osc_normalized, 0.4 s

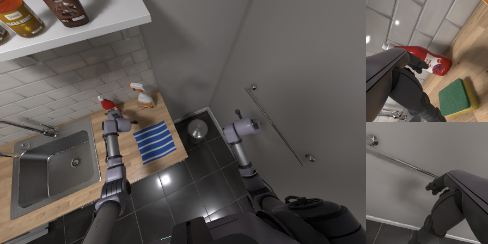R 349 -441 1104, 16 -6 -99, -7 -100 5, 96, tips 15 -12 123, 26 105 124, 5 106 125, -16 106 122, -40 102 103. L 641 338 1017, 10 49 -87, -96 -17 -21, 96, tips 15 10 124, 26 -104 125, 5 -104 125, -16 -104 122, -39 -101 104. Base. Camera 214 -15 1795, 35 -10 -93, -27 -96 0

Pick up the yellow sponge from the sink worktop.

[0.000, 0.000, 0.000, 0.000, 0.000, 0.000, -1.00, 0.000, 0.000, 0.000, 0.000, 0.000, 0.000, 0.000, 0.000, 0.000, 0.000, 0.000, 0.000, 0.000, 0.000, 0.000, 0.007, 0.036, -0.170, 0.000, 0.000, 0.000, -0.85, 0.000, -0.025, 0.002, -0.002, 0.030, -0.001, 0.000, 0.035, 0.000, 0.001, 0.031, 0.000, 0.006, 0.021, 0.009, 0.000, 0.000, 0.000]
